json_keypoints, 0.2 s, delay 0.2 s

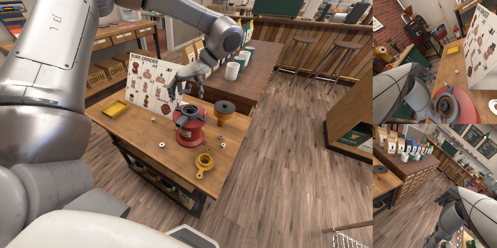R 406 -390 443, 0 0 -100, 100 0 0, 104, tips 9 -10 133, 25 112 135, 7 113 135, -11 113 131. L 545 221 244, 0 1 -100, 46 -89 -1, 92, tips 10 3 134, 26 -105 136, 7 -105 135, -11 -43 71. Base. Head 25 45. Camera 128 31 546, 64 30 -71, 42 -91 0
{"right": {"points": [406.6, -390.3, 563.4, 344.4, -390.2, 443.6, 468.1, -390.1, 443.2], "thumb": [8.8, -10.0, 133.1], "index": [24.9, 112.2, 134.9], "middle": [6.5, 112.7, 135.3], "ring": [-11.4, 113.1, 131.4]}, "left": {"points": [544.0, 220.0, 363.5, 570.6, 171.9, 243.1, 518.7, 270.8, 244.0], "thumb": [9.8, 3.0, 133.8], "index": [25.7, -105.0, 135.5], "middle": [6.7, -104.9, 135.3], "ring": [-11.0, -43.4, 70.9]}, "base": [0.0, 0.0, 0.000], "head": [0.433, 0.791]}

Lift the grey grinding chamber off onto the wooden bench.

{"right": {"points": [406.4, -389.1, 563.8, 344.3, -388.8, 444.0, 468.0, -388.6, 443.7]}, "left": {"points": [544.2, 204.6, 309.6, 573.6, 157.4, 189.5, 514.5, 252.1, 189.7], "thumb": [9.9, 2.5, 133.8], "index": [25.6, -104.2, 135.5], "middle": [6.7, -105.1, 135.3], "ring": [-11.0, -43.2, 70.3]}, "base": [0.0, 0.1, 0.000]}
